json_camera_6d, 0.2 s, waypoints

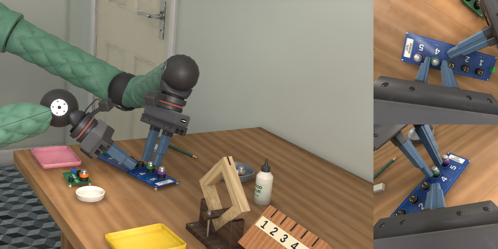R -132 91 1406, 77 62 17, -2 28 -96, 0. L -80 79 1401, -31 95 3, -70 -25 67, 25. Camera 523, 7 -95 -29
{"right": {"position": [-0.132, 0.091, 1.406], "rotation": [0.641, -0.733, -0.228, -0.015, 0.285, -0.958], "gripper": 0.000}, "left": {"position": [-0.080, 0.079, 1.401], "rotation": [-0.642, -0.187, -0.744, -0.700, -0.254, 0.668], "gripper": 0.025}}

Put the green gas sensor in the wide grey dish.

{"right": {"position": [-0.132, 0.103, 1.409], "rotation": [0.660, -0.716, -0.226, -0.018, 0.286, -0.958], "gripper": 0.000}, "left": {"position": [-0.080, 0.080, 1.401], "rotation": [-0.642, -0.186, -0.744, -0.700, -0.254, 0.668], "gripper": 0.025}}
